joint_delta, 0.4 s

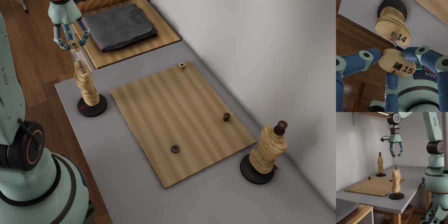R joints -41 5 111 -4 62 146, 307 253 330, -2 -3 -100, -23 -97 3, 34, tips 0 -25 146, 23 13 147, -21 12 147. Torso joints 311. Base. Camera 3 -503 961, 43 43 -80, 73 -68 2

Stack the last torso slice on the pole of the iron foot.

R506529518505459499485t500501499i491497497m509499497
